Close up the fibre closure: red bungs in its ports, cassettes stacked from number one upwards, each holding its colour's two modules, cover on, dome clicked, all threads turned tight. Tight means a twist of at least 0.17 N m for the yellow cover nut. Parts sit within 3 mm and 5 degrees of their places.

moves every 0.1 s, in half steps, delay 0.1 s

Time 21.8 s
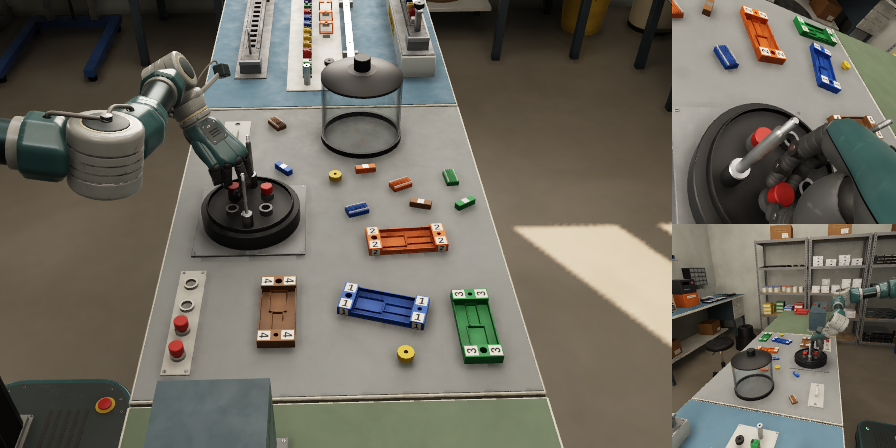C540 R452690505503600503577500436012t514533624i524558625m505562624r490543556l478542551e423627439

R496532498t505534484
R496530498
hold
hold
R496516498
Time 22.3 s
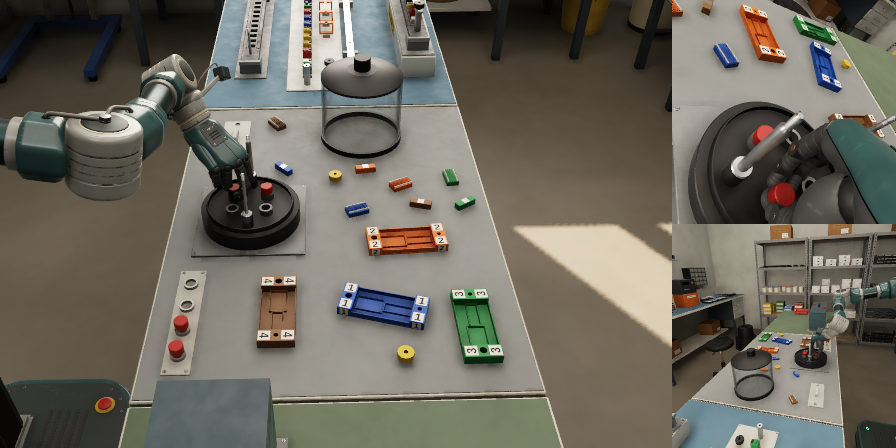C540 R452691505504600503577499436012t514533624i524558625m505562624r490543556l478542551e423627440

R496504498t504527489i498487495m500488495
R497502497t501509497i499495498m500495498
Rt500499500i499500500m500500499
Rt500499500i499501500m500501500
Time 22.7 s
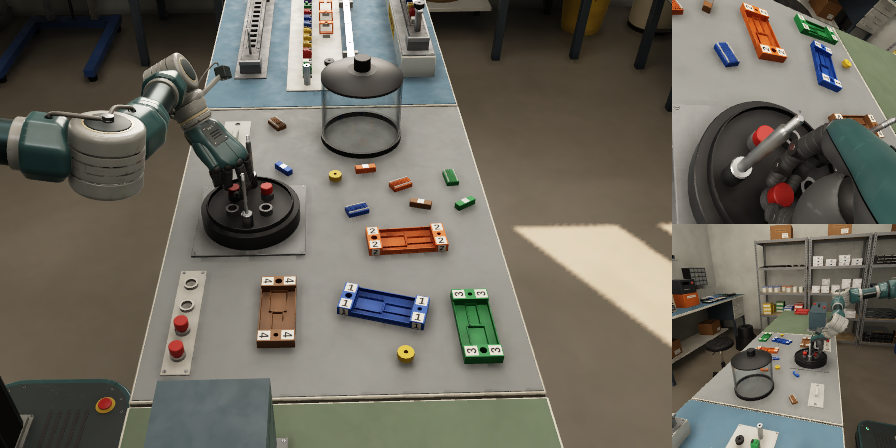C540 R452690505503600503577500436013t514532624i524558625m505562624r490543556l478542551e423627440

Rt500499500i500502500m500502500
Rt500499500i500503500m500503501
Rt500495500i500508500m500507501r500499501l500499501
Rt500494500i499509500r500500503
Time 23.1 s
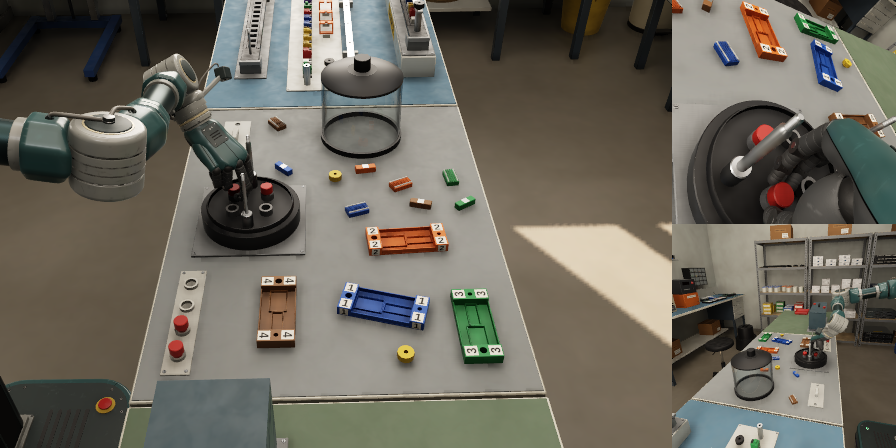C540 R452691505502600503577500436019t514529624i524562625m505565625r490543556l478542551e423627439

Rt501495500m501503500r500499505l501498505
Rt501499500i500502500m501499500r500497505l501499504
R497498503r500498505l501498504
R497488503r500499504l500500504
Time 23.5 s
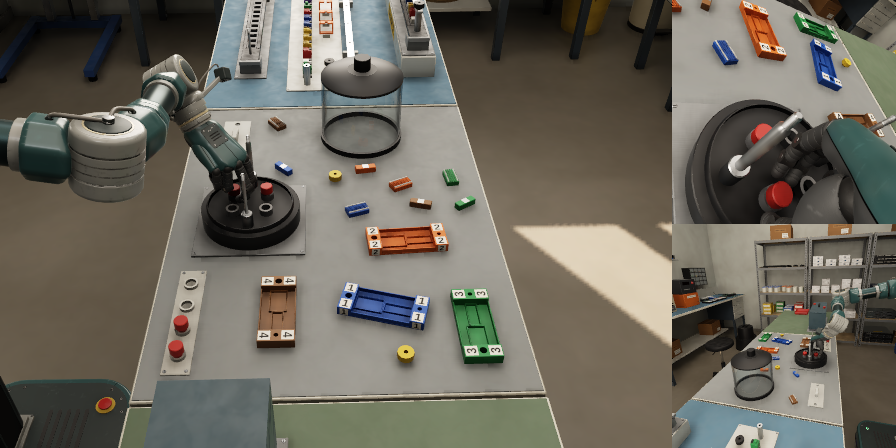C540 R452691505502600503577500436029t515525624i523569625m506569625r490541561l479540555e423627439

R499474502t500499500i500501500m500502500
R500452500r500500502l500500502
R497432501r500500502e508440497
R497420501t500499500i500501500e508422501
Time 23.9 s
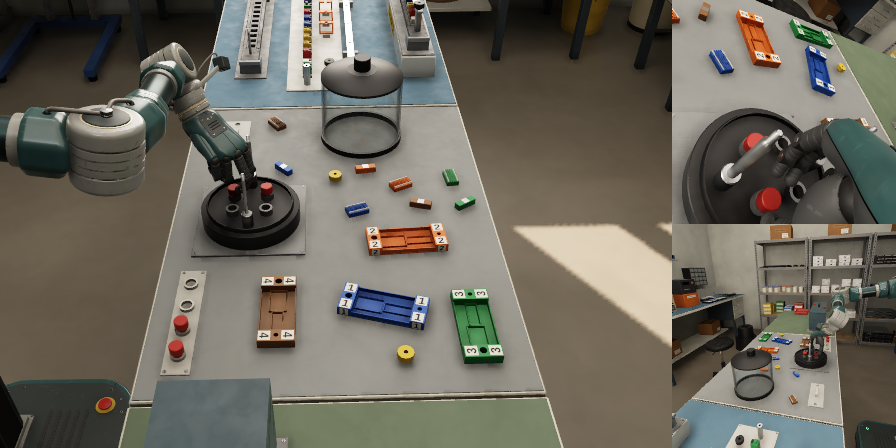C540 R452684505502600503577500436031t515524624i524569625m506570625r490540565l478539559e423624439

R497422501e506420501
R497442501
R499464502
R497486501
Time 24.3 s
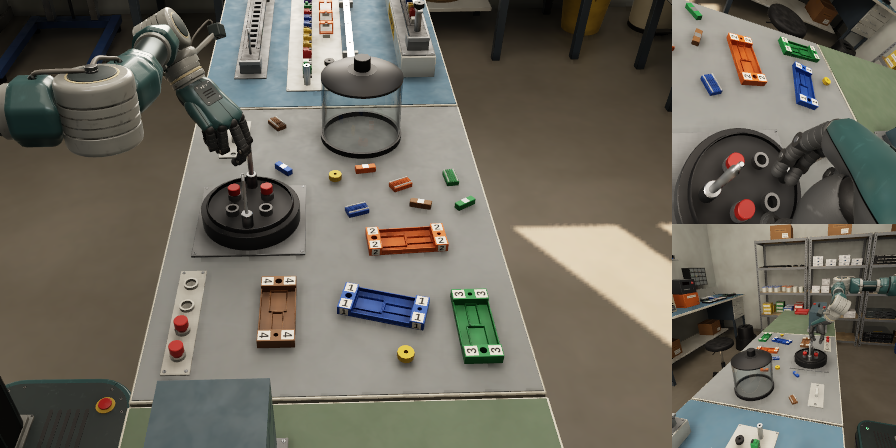C540 R452670505503600503577500436032t515524624i524570625m506570625r490540566l478539559e424609439

hold
R497498501
hold
hold
R497490501e500490500
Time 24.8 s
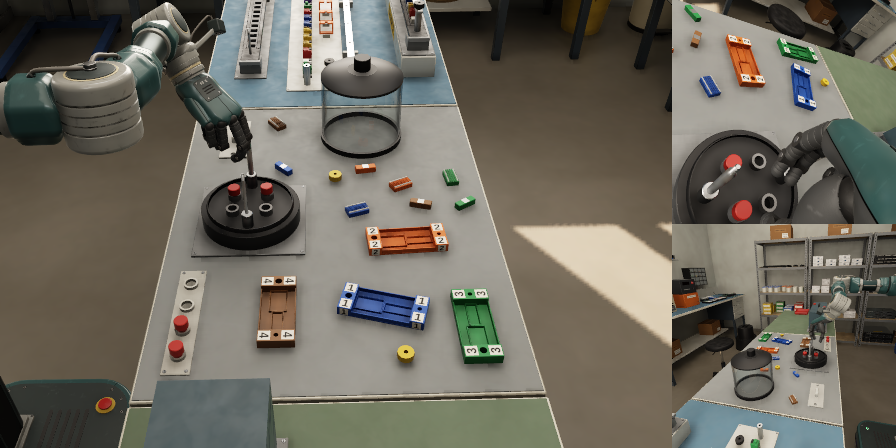C540 R452668505502600503577500436032t515524624i524570625m506570625r490540566l478539559e424608438

R499474502e500472500
R499458502e502454501
R497452501e500452500
R497454501e500456500
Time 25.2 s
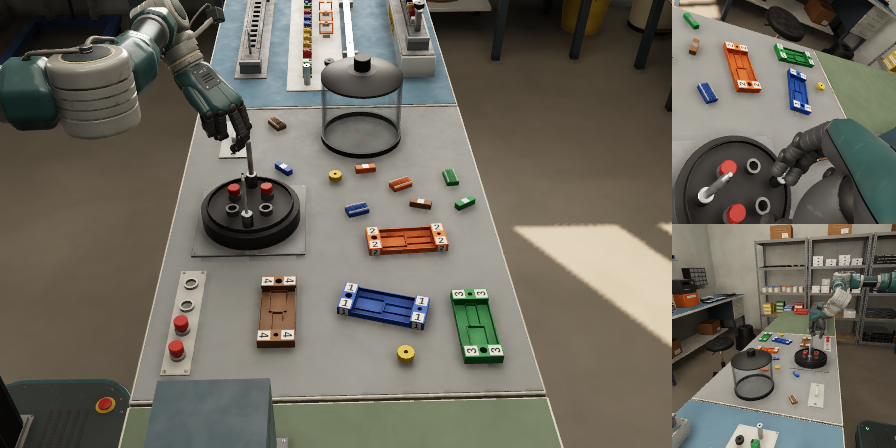C540 R452662505502600503577500436032t515524624i524570625m506570625r490540566l478539559e424603439

R497466501e500466500
R497484501
hold
hold
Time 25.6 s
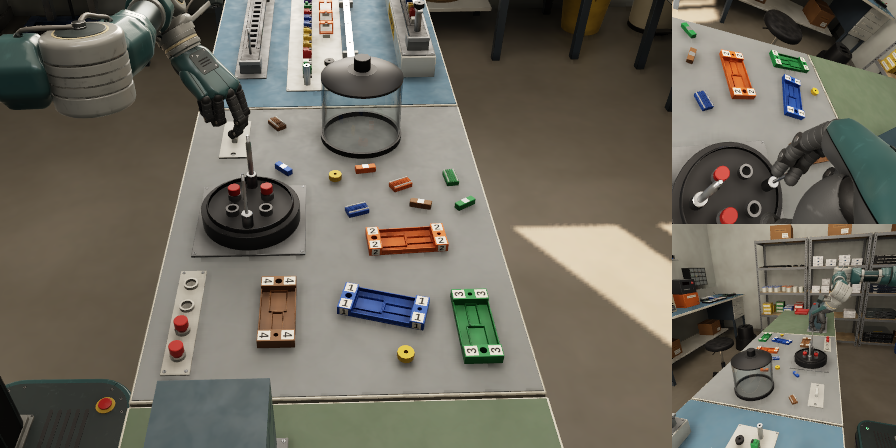C540 R452656505502600503577500436032t515524624i524570625m506570625r490540566l478539559e424595439

hold
hold
B500503500
B500512500
B500526500
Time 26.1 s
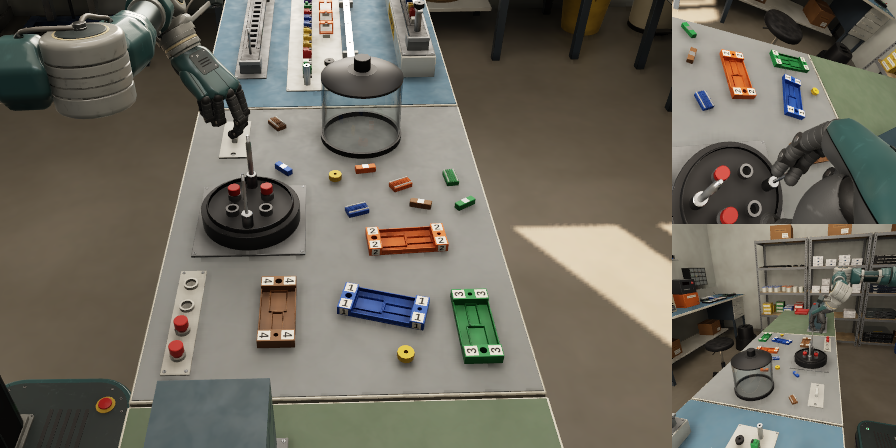C540 R452656505502600503577500436032t515524624i524570625m506570625r490540566l478539559e424595439

B499540500
B499550501
B499554501
B499553500
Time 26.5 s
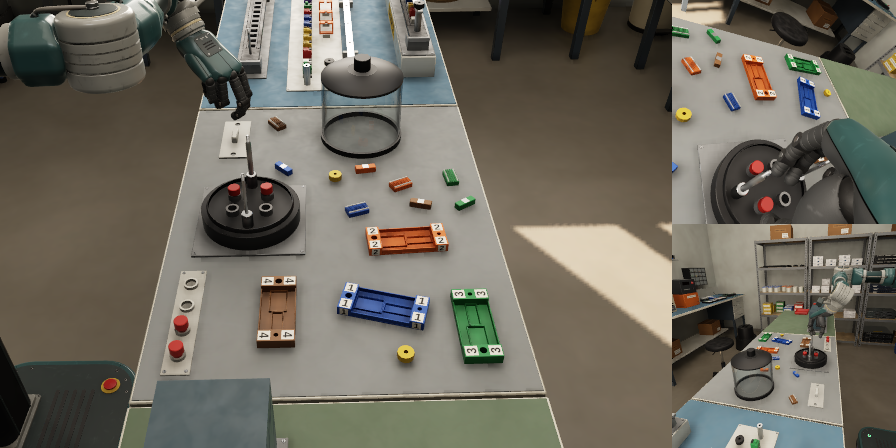C540 R451656523502600503577500436032t515524624i524570625m506570625r490540566l478539559e424596454

B499547500
B500537500
B500524500
hold
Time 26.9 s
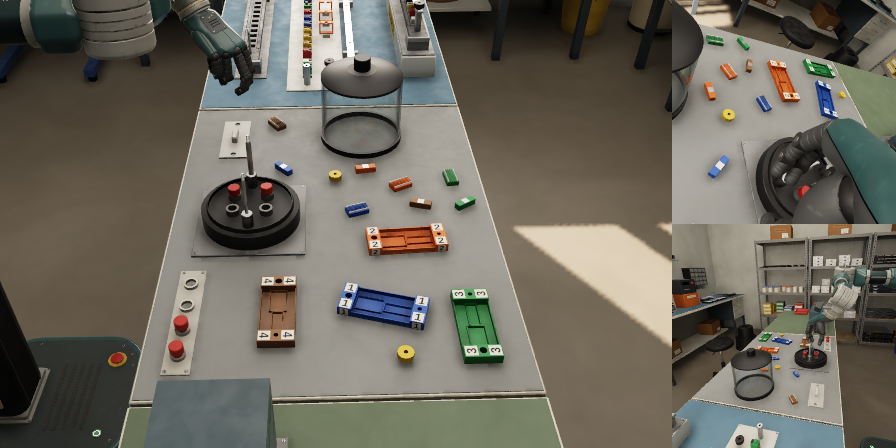C540 R451656543502600503577500436032t515524624i524570625m506570625r490540566l478539559e423595474

hold
hold
R495500482500498500500 B500502500
R492500468498492499500
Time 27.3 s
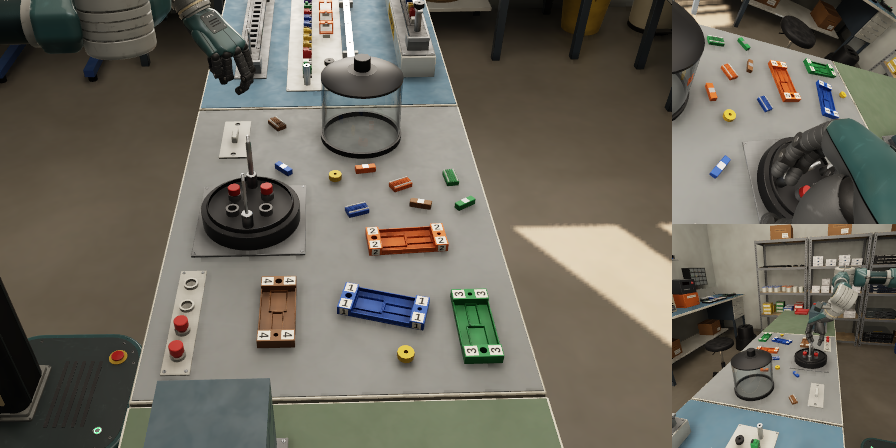C540 R451656541502600503577500436032t515524624i524570625m506570625r490540566l478539559e423595476

R491500437498486499500
R487500407500482500500
R484500379499480502500
R482500374499478502500
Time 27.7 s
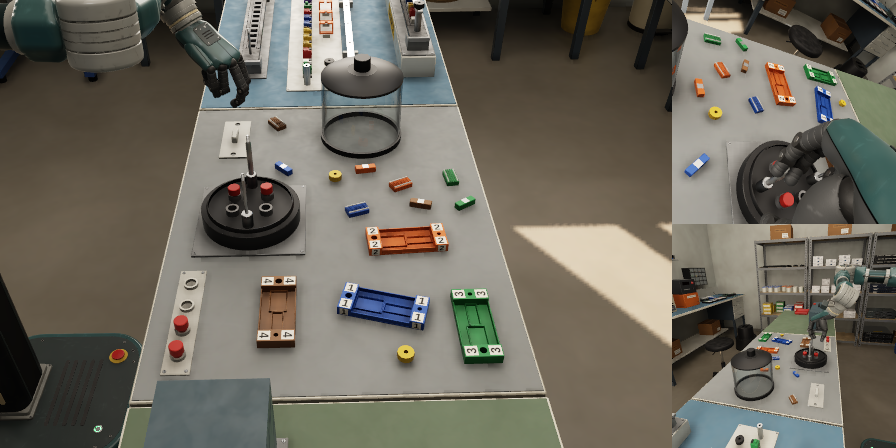C540 R449656527502600503583500445032t515524624i524570625m506570625r490540566l478539559e422594462

R481498375498478499500
R482498378498478499500
R484500379497478501500
R484502379497476501500
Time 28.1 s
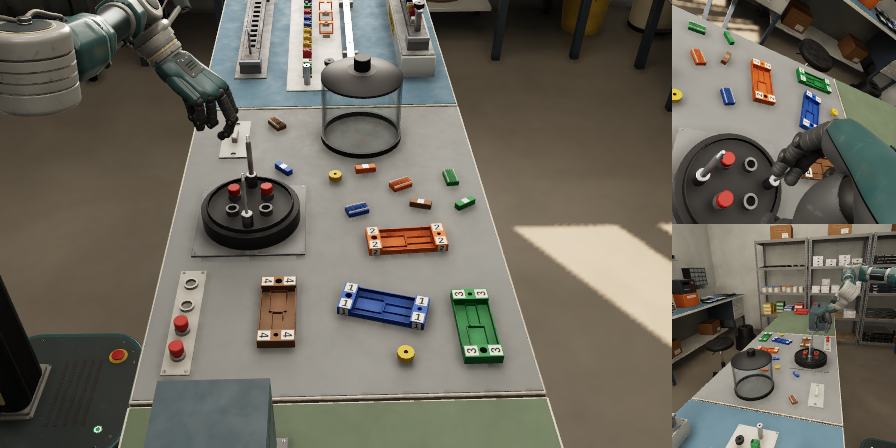C540 R446657500502600502591499459032t515524624i524570625m506570625r490540566l478539559e411591433

R482506378497476501500
R483518376500478500500
R485542377500478500500
R483566376498478499500
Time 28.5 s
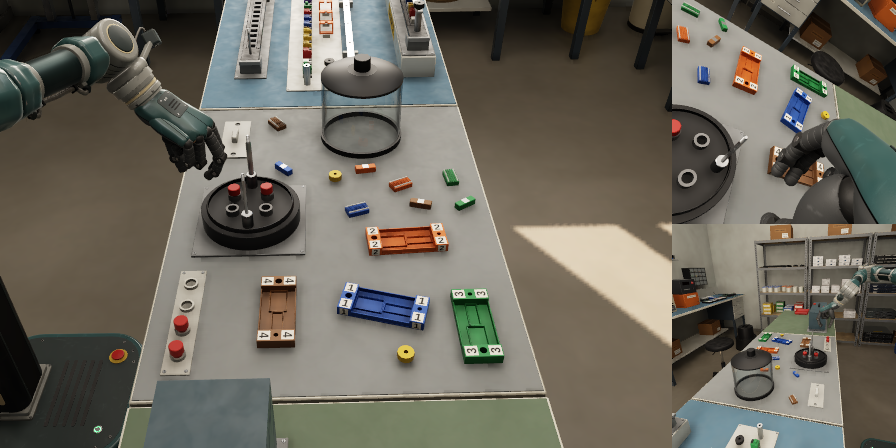C540 R443659474501600502597499475032t515524624i524570625m506570625r490540566l478539559e387593408

R483584376497478501500
R484594379497478501500
R484594383498478499500
R485586392501480498500
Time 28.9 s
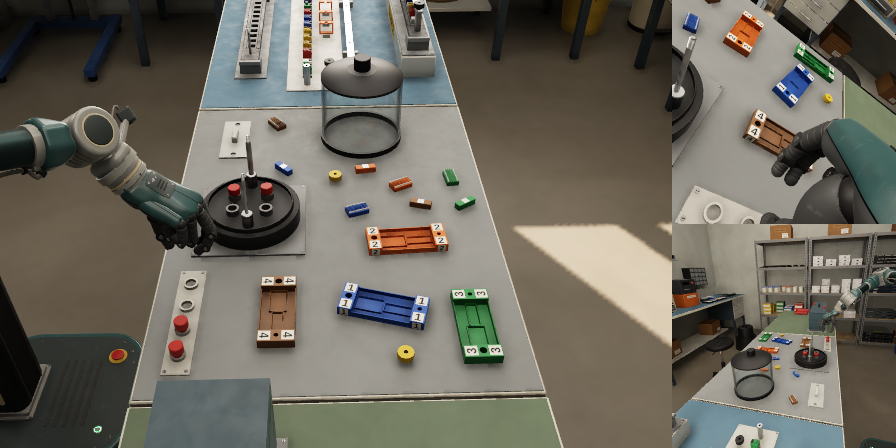C540 R440678447500600500600500491032t515524624i524570625m506570625r490540566l478539559e362600395

R488564420501486498500
R492540450500490500500
R496518479
hold
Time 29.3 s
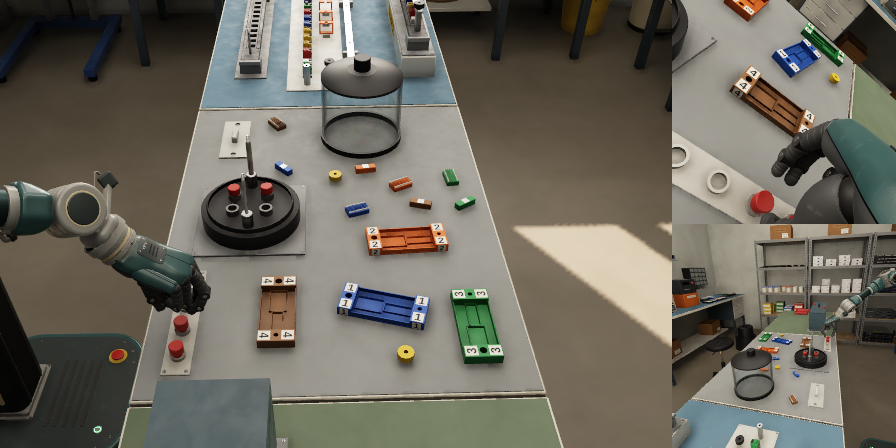C540 R438690431500600501600500502032t515524624i524570625m506570625r490540566l478539559e352602393

hold
hold
R501506503498500499500
R503514503496500498500t500503500i500498500m500498500
R500526504t500505500i500496500m500495500
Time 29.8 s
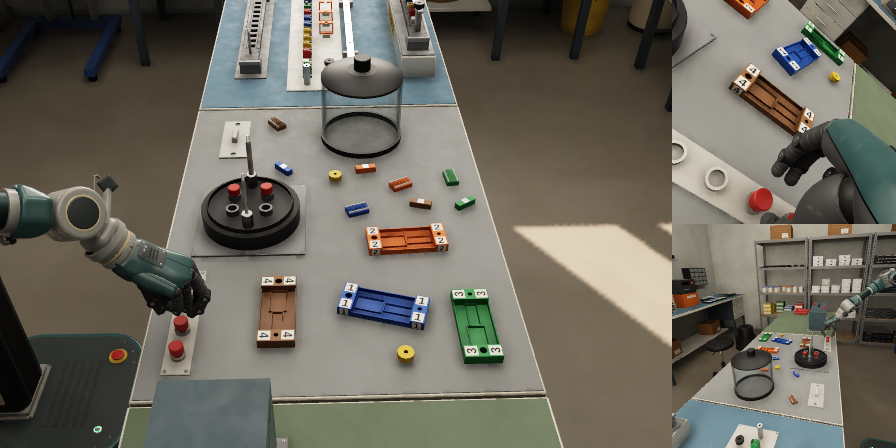C540 R438691431500600500600500502032t515524624i524570625m506570625r490540566l478539559e352602393

R498534504i500496500
R498532504t500504500i500495500m500495500
R499522502t500504500i500496500m500495500
R497510501i500495500m500495500
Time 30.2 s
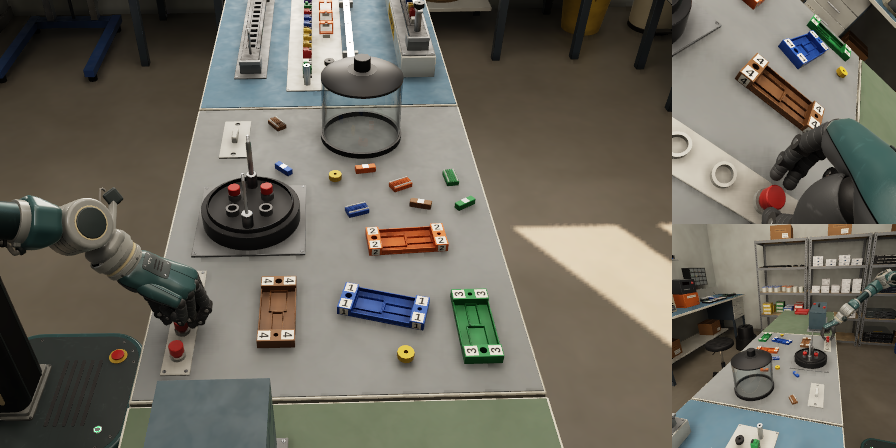C540 R438697431500600499600500502022t515528624i524566625m506565625r490540566l478539559e356603394

R497502503t500504500i500495500m500495500
Rt500499500i500497500m500501500
Rt501507498i499498499m500497499r500500499
R499496502t502515495i499495498m500494497r500500497l501501498
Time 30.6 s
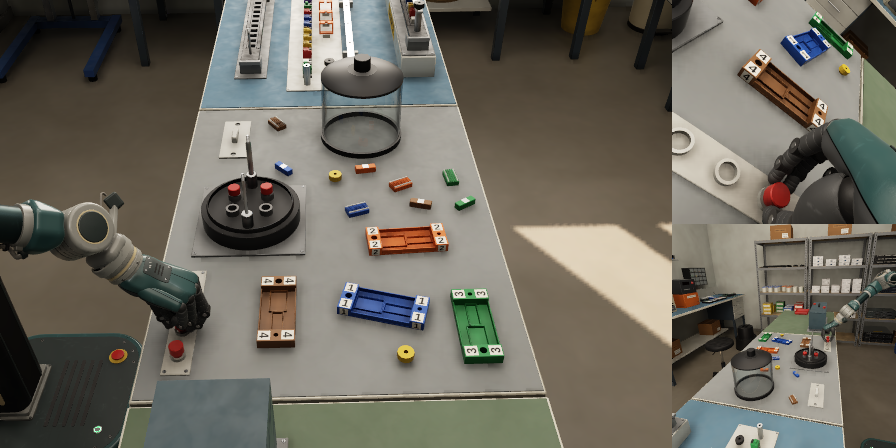C540 R438699431501600499600499502017t515529625i524562626m506561626r490540566l478539559e356604394

R499484502
R499466502500502500500i499493498m499494497r500500497l501501497
R499442508500508500500r500500497
R501426518500516500500m500493498r500500497l500500498
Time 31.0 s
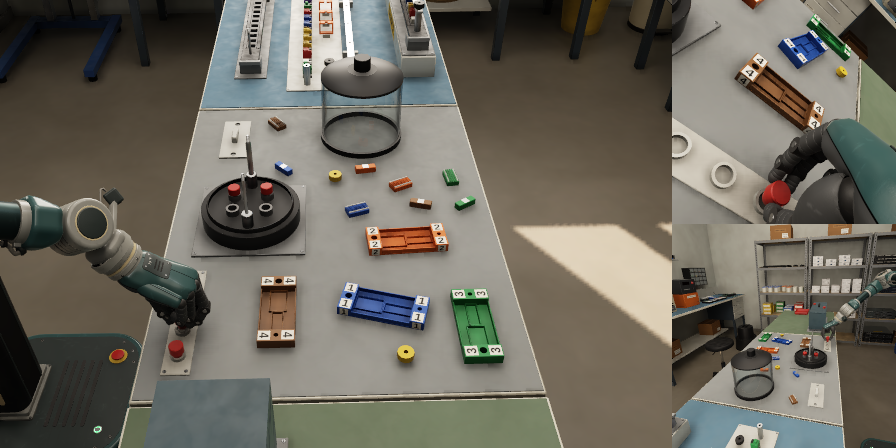C540 R438696431500600499600500501015t515532624i524562625m506561625r490540563l479540557e355603394

R505438537500532500500t501513497i499492498r500500497l500500498
R510460555500550500500t501514496r500500497l500500498
R514482567501562498500t501516495i498491497m499493497l500501498
R514496572499566497500t501518494i498491497m499492496r500501497l500501498e610508534
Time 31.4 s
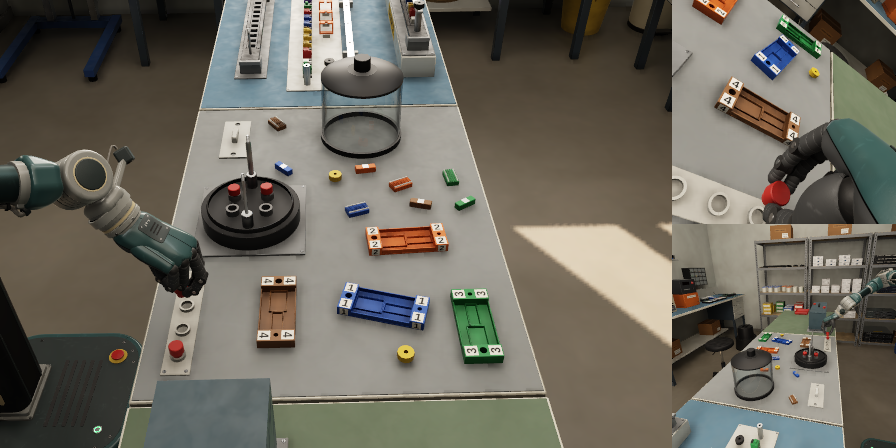C540 R439683438500600499598499478014t515532624i524562626m507560625r490540560l479540554e357602394

R514500572498568499500i498490497m499491496l500501498
R516498573500568500500m500492496l500501498
R513500574500570500500r500501499
R513500574500570500500
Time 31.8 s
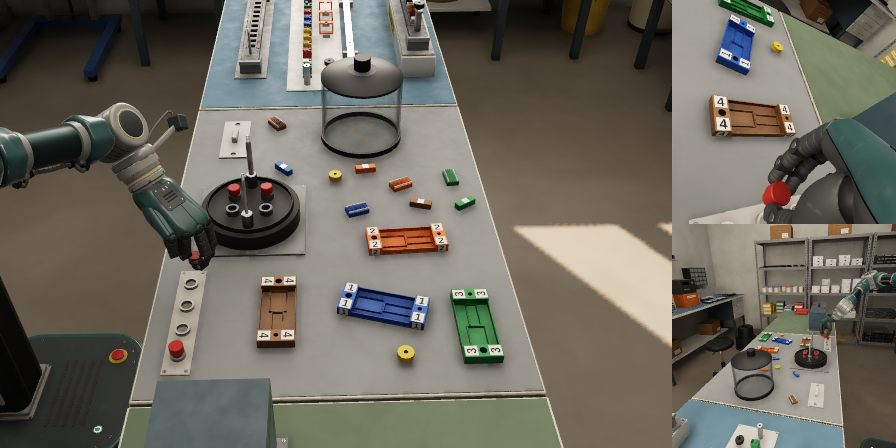C540 R444683455502600500572499430014t515532624i524561626m506560625r490541557l478542551e387606408

R513498574500570500500
R513498574501568498500t501518494i498490496r499501499e583524588
R513500574501568498500e577508592
R514500572500568500500e573486596
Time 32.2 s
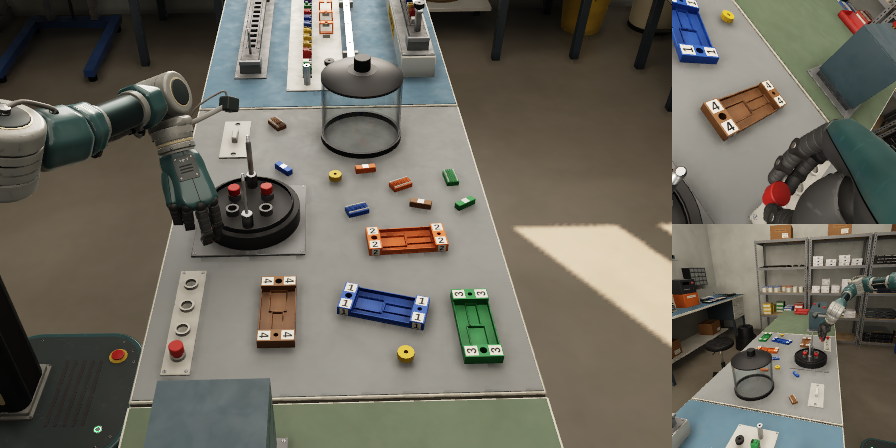C540 R446683468502600500535499406014t515532624i524561625m506560625r490542556l478542551e402611422

R514498572500570500500e567470600
R514496572501568498500e555470597
R513496569501566498500e541474589
R512498562501560498500e534472585
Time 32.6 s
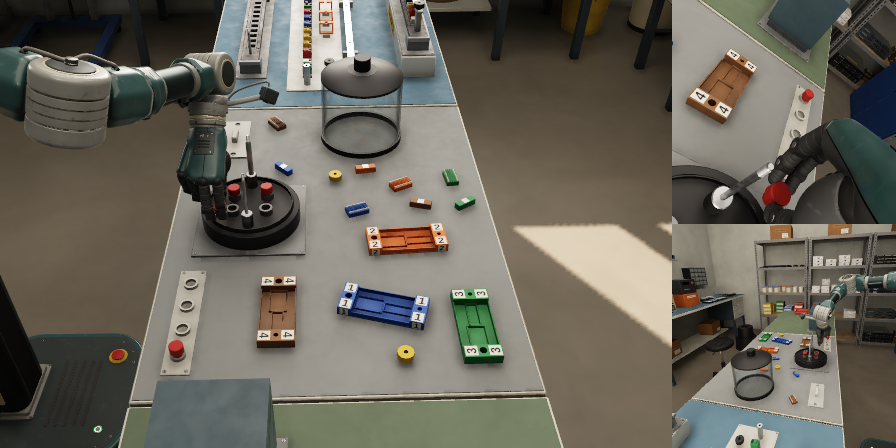C540 R450683483502600499486499401014t515532624i524561625m506560625r490543556l478542551e416606443

R507498547501546498500e523474565
R504500530503530499500e511480538
R500498515503514499500e506490520
hold
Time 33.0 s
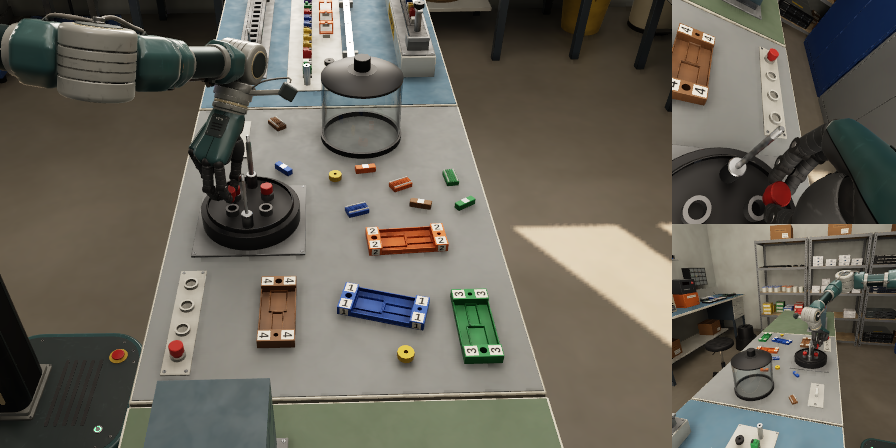C540 R452683493503600499453500412014t515532624i524561625m506560625r490543556l478542551e421601456

hold
hold
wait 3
R498500499
hold
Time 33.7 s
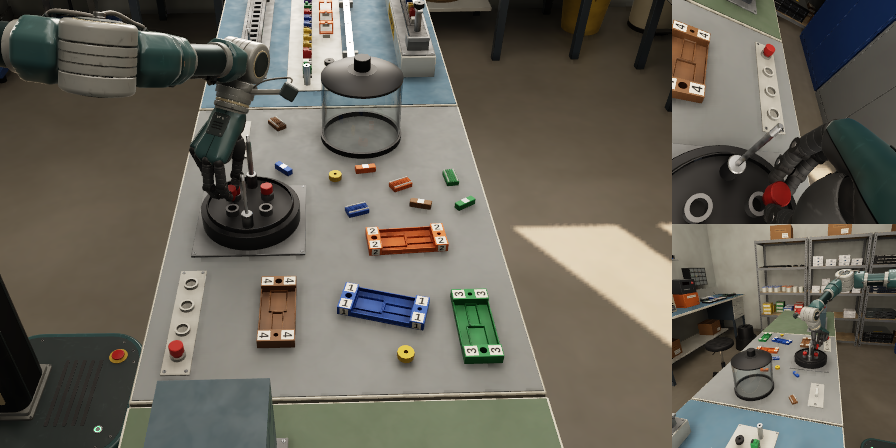C540 R452682494503600499451501413014t515532624i524561625m506560625r490543556l478542551e421601457

hold
hold
R496510505498502499500t502522492i498488496m500491496
R497520507498504499500t503532485i497483493m499486493
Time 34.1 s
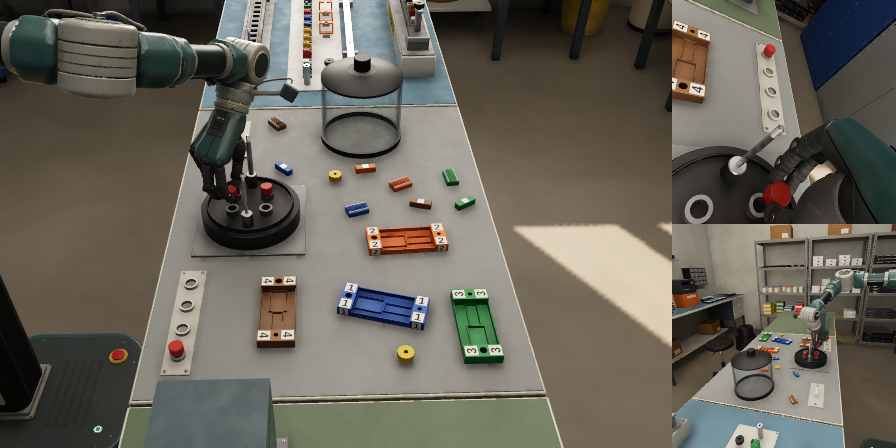C540 R452683493503600499451501413014t515532624i524561625m506560625r490543556l478542551e421601457

R498526505t504533485
R498524504t504533485i497482493m500485493
R497526501i497481492m501484493
R497526501
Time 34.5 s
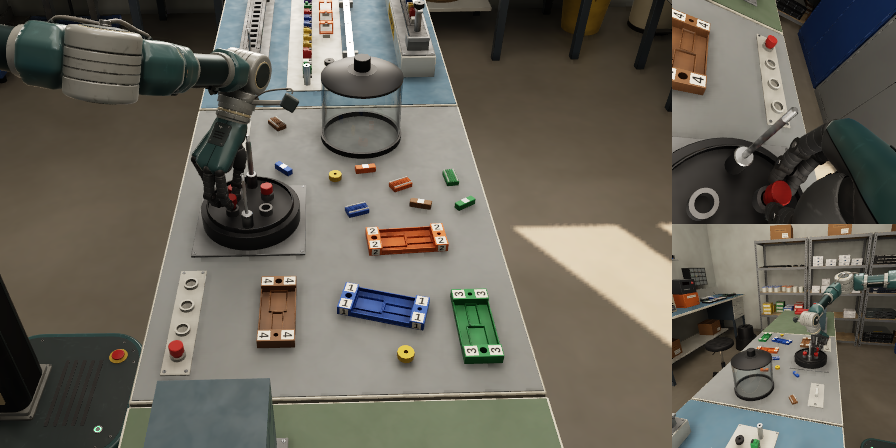C540 R452688494503600498450500414012t515533624i524561625m506560625r490543556l478542551e421604459

R497528503
R497532503
R497534501t505534484i497483493m497484492r500501500
R497534503
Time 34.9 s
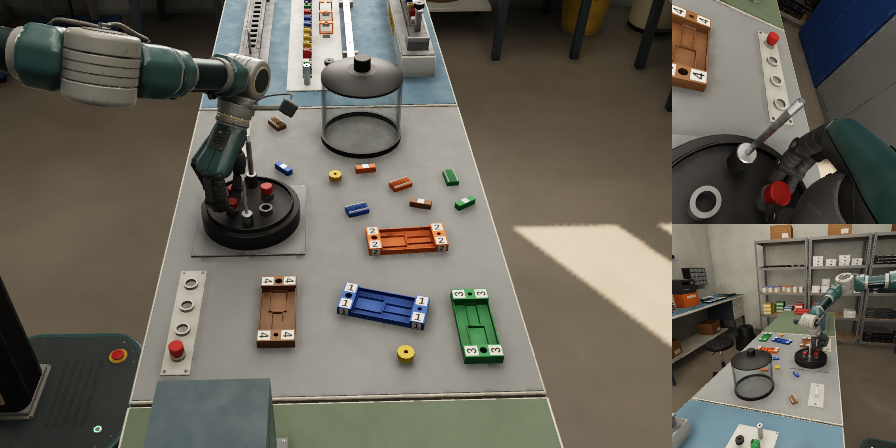C540 R451690494504600498450500414013t514532624i524560625m508559623r490543556l478542551e421606460

R497534503
hold
hold
R494516504
R494504504t504527489i498488496m500490497
